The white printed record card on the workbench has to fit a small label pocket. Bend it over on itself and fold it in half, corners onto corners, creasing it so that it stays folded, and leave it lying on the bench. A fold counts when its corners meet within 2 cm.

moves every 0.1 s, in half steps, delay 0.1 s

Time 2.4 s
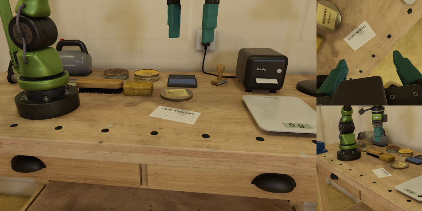C524 R518518384500600500562500422094e445441401

hold
R497510503500510500500
R493524510500524500500
R489536514500534500500
R488542516500536500500
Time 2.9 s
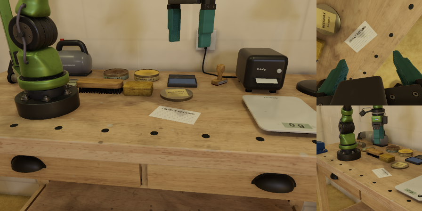C524 R517521385500600500553500415094e445441401

R488546516500536500500
R489548514500536500500
R489548512500538500500
R489548512500538500500
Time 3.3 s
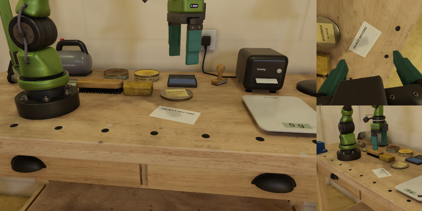C524 R515531388500600500528500404094e445442402

R491548513500536500500
R491548513500536500500
R490548510500536500500
R492548509500536500500
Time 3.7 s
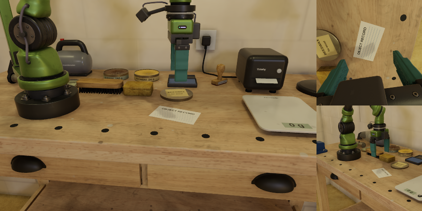C524 R513542391500600500500500400094e448442403

R495550509500536500500
R495550506500536500500
R496544504500536500500
R496536504500538500500
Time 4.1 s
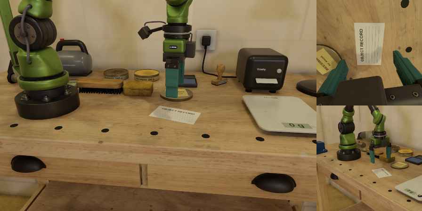C524 R511553393500600500470500405094e454445404

R499522501500528500500
R500510500
hold
hold
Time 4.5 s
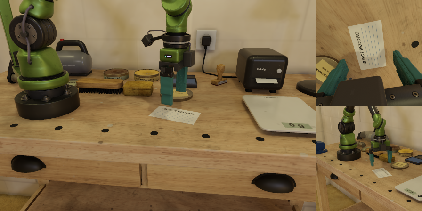C524 R511556393500600500458500409094e456446405

R500504500
R504526501
R506550500
R504552498
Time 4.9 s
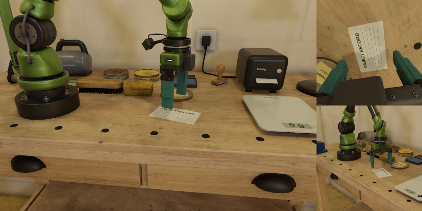C524 R512560393500600500459500409094e457447405

R503540500
R501530501
R500526500
R499516499
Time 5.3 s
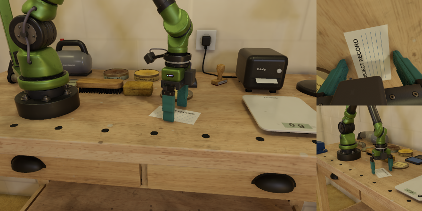C524 R512569393500600500459500409094e464451405

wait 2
R499510499500500500460
R499512499500500500460
R499510499500500500460
R499508499
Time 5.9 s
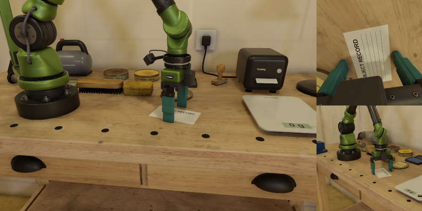C524 R512569393500600500459500409093e464451405

R500508500500500500460
R500506500500500500490
R500504500500500500490
R500502500500500500490
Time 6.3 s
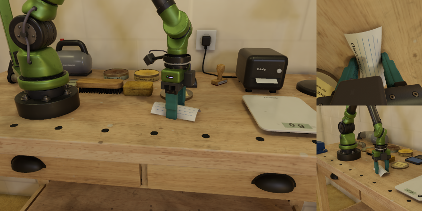C524 R512569393500600500459500409046e464451404

R500502500500500500490
R500500503500500500490
R501500501500500500490
R500500500500500500490
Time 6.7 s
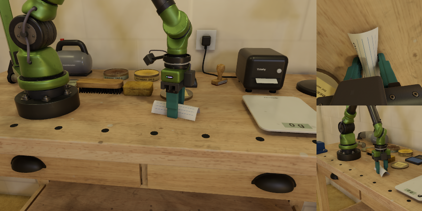C524 R512569393500600500459500409038e464451404

R500500500500500500490
R500500500500500500490
R500500500500500500490
R500500500500500500490
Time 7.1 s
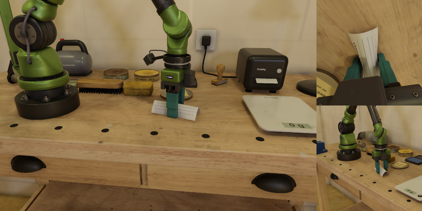C524 R512569393500600500459500409030e464451404

R500500500500500500490
R500500500500500500490
R500500500500500500490
R500500500500500500490
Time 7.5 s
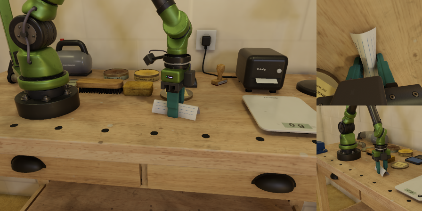C524 R512569393500600500459500409024e464451404

R500500500500500500491
R500500500500500500490
R500500500500500500490
R500500500500500500490
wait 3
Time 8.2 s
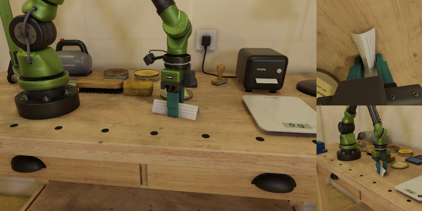C524 R512569393500600500459500409024e464451404

R500500500500500500490
R500500500500500500490
R500500500500500500490
R500500500500500500490
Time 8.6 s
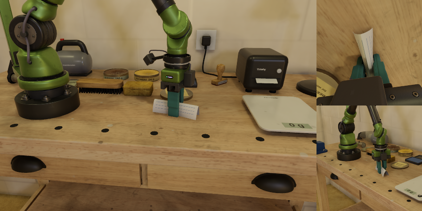C524 R512569393500600500459500409014e464451404

R500500500500500500495
R500500500500500500495
R500498500500500500495
hold
hold
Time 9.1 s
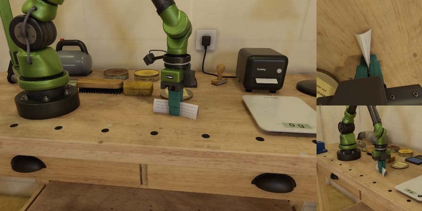C524 R512569393500600500459500409007e464451405

hold
hold
hold
R500500500500500500535
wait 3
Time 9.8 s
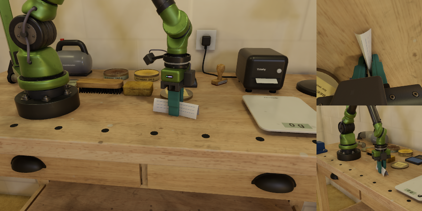C524 R512569393500600500459500409022e464451405

hold
hold
R490490505
R472474512
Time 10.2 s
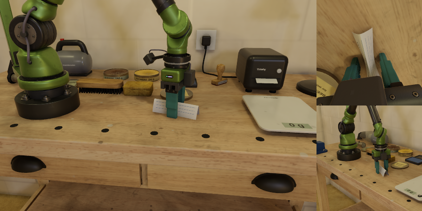C524 R512568393500600500459500409042e464451405

R458470518
R453476521
R464486518
R483494509
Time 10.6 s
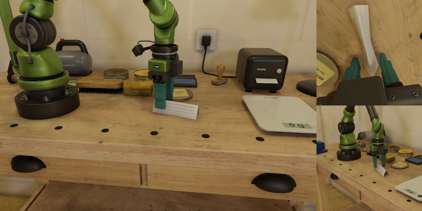C524 R503563397500600500459500409042e454445406

hold
hold
hold
R500500500500500500460
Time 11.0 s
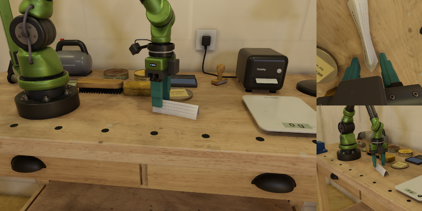C524 R502562398500600500459500409042e453445407

R500500500500500500460
R500500500500500500460
hold
R500500500500500500464
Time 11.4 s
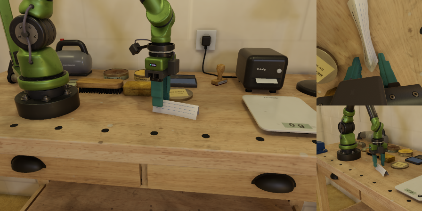C524 R502562398500600500459500409029e453445407

hold
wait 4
R500500500500500500540
R500500500500500500540
R500500500500500500540
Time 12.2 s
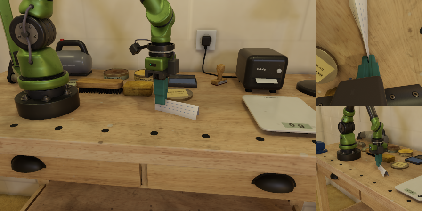C524 R502562398500600500459500409002e453445407

R500500500500500500540
R500500500500500500532
hold
hold
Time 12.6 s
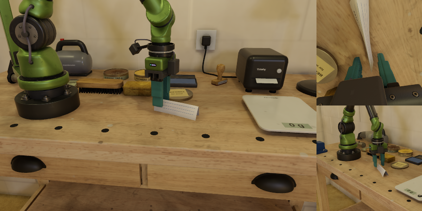C524 R502562398500600500459500409042e453445407

hold
R521500489
R557500474
R585500462
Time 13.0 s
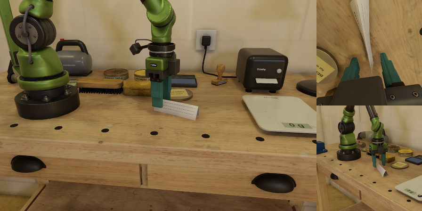C524 R506562396500600500459500409045e457447406

R594500459
R573500467
R535500483
hold
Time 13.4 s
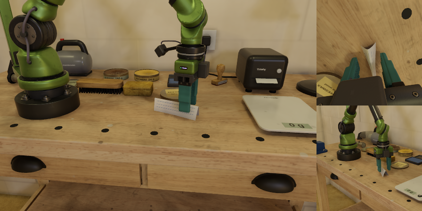C524 R521562389500600500459500409045e466453404

hold
hold
R500500500500500500460
R500500500500500500460
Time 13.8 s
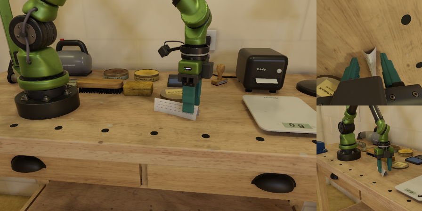C524 R522562388500600500459500409045e466453403

R500500500500500500460
hold
hold
R500500500500500500465
hold
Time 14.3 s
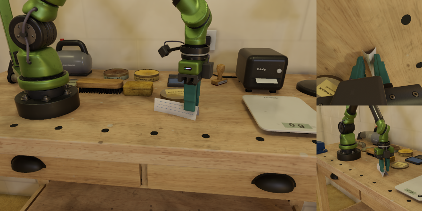C524 R522562388500600500459500409007e466453403

hold
hold
hold
hold
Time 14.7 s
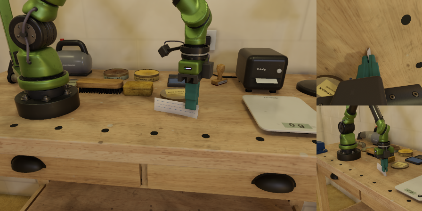C524 R522562388500600500459500409002e466453403

hold
R499500499508500497500
R498500496522500491500
R497500492533500485500
R497502492535500483500
R496502493535500483500e490504449
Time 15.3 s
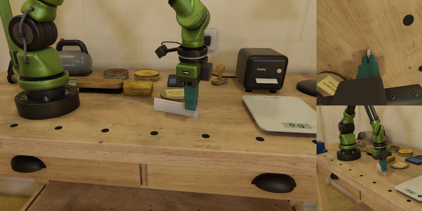C524 R522562388506599514459515410002e464452396

R496502493535500483500e497508459
R497502492538500483500e504514460
R497504492538500483500e512520464
R497504492535500483500e519524474
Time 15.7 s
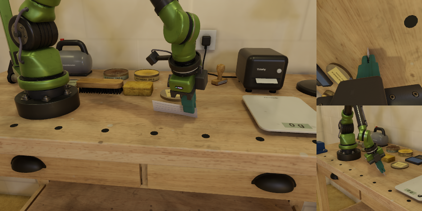C524 R521563386518590539462543418002e463454386

R496504493535500483500e526530478
R498502496528498485500e524526484
R500500497
hold
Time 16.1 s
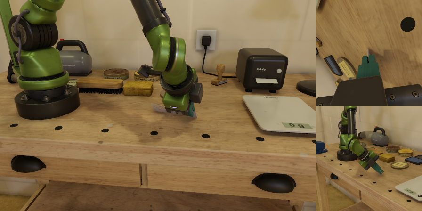C524 R520563384527575560469566431002e468459381

R500500500501500501500
hold
R500500500500500500500
R500500500500500500517
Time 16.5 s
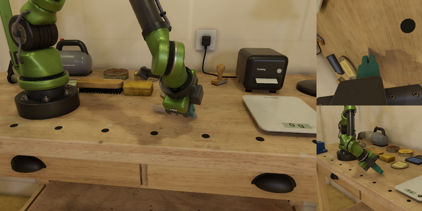C524 R520563384528574561469567432002e468460381

R500500500500500500500
hold
hold
hold
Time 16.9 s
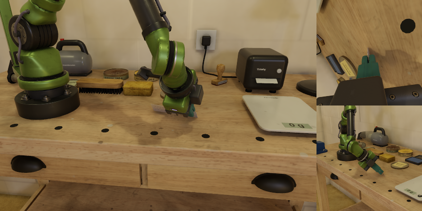C524 R520563384528574561469567432012e468460381

hold
R497500494
R491502480e507504504
R485500467496500502500e509502511
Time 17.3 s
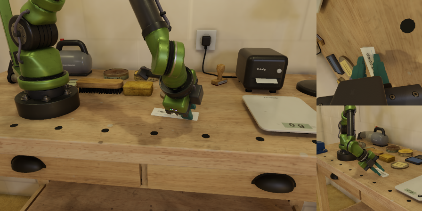C524 R520563383528574561469567432019e469460381

R482490458490500505500e503494520
R483486465487500505500e498490520
R492492482e499494513
hold
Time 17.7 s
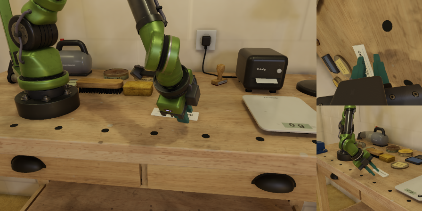C524 R517562376526578556468562429019e469459384

hold
hold
R493458499485500508540e479470540
R486416498471500514540e451442572
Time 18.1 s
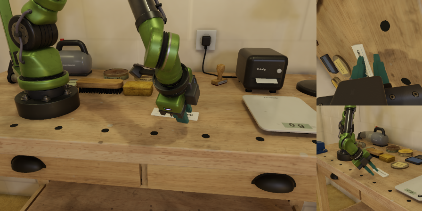C524 R516561376525580555467560427019e469459385

R479400499465500517540
R470408500465500517540
R469420498465500517540
R470438497467500515540
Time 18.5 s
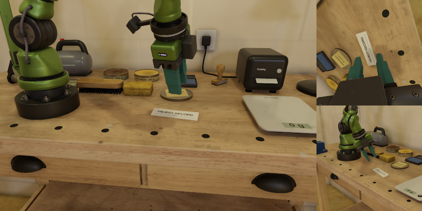C524 R511541375515593533462536415037e456446399

R482466499479500511540
R494488500493500504535
hold
hold
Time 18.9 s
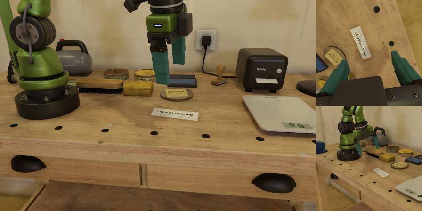C524 R508534375510597520460522411094e447442404

hold
hold
hold
hold
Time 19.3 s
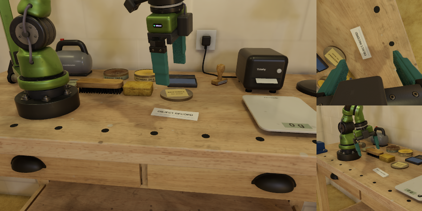C524 R508534375510597520460523411094e447442404

hold
hold
hold
hold
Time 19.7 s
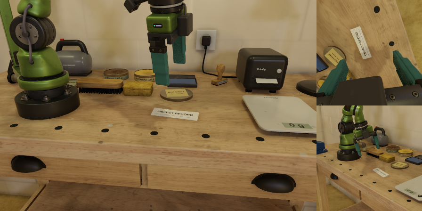C524 R508534375510597520460523411094e447442404

done
